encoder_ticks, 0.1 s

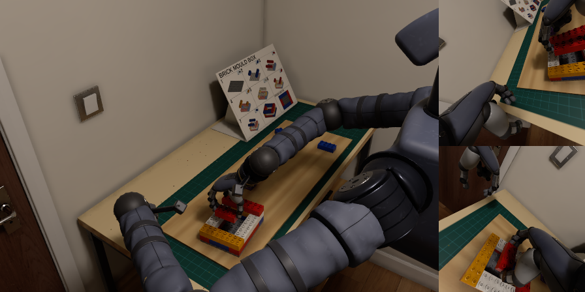R joints 69 0 -89 94 33 -87 82, 479 138 105, 0 0 -100, 98 20 -1, 58, tips 15 11 124, 24 83 125, 7 83 125, -10 43 56, -22 41 51. L joints 46 64 -50 91 86 -54 -24, 560 342 106, 0 0 -100, -76 65 0, 42, tips 15 -18 124, 23 -75 125, 7 -75 125, -10 -40 66, -21 -39 60. Torso joints 765. Camera -77 727 852, 58 -60 -55, -73 -68 -4
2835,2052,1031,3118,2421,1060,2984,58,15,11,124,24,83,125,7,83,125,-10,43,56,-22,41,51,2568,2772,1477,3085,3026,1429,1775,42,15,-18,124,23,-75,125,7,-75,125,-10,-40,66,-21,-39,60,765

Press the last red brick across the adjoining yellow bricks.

2832,1996,1024,3073,2417,1062,2995,43,17,43,117,23,66,123,6,66,121,-10,43,56,-21,41,51,2568,2772,1477,3085,3026,1429,1775,42,15,-18,124,23,-75,125,7,-76,124,-10,-40,65,-21,-39,60,765
